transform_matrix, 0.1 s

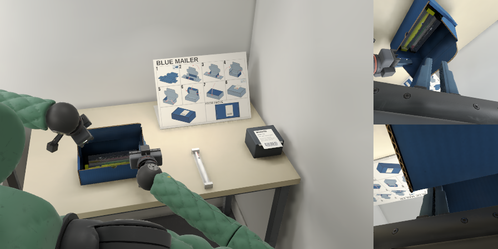R 831 -164 955, 96 23 -14, -23 97 1, 2. L 697 1 1103, 65 -3 -76, 60 63 48, 16. Base. Camera -293 -334 1880, 81 1 -59, 2 -100 2
right matrix: -0.138 -0.230 0.963 0.831 -0.020 0.973 0.229 -0.164 -0.990 0.013 -0.139 0.955; gripper: 0.002
left matrix: -0.466 0.603 0.648 0.697 0.773 0.634 -0.035 0.001 -0.431 0.484 -0.761 1.103; gripper: 0.016
base: 0.000 0.000 0.000

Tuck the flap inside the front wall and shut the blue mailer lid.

right matrix: -0.139 -0.228 0.964 0.832 -0.020 0.974 0.227 -0.164 -0.990 0.012 -0.140 0.954; gripper: 0.000
left matrix: -0.408 0.746 0.526 0.739 0.875 0.483 -0.007 -0.028 -0.260 0.458 -0.850 1.115
